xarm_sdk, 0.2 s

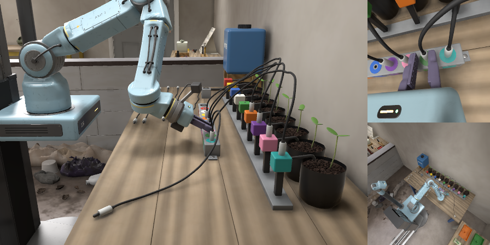R 592 -232 62, 88 -1 -48, -1 -100 0, 19. Base. Camera 529 -1087 359, 0 95 -31, 100 0 -1
arm.set_servo_cartesian([592.4, -231.7, 61.8, -180.0, -61.6, -0.4])
arm.set_gripper_position(230)
base.move(0.0, 0.0, 0.0)

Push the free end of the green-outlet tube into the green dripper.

arm.set_servo_cartesian([568.9, -236.1, 78.8, -180.1, -58.0, -0.2])
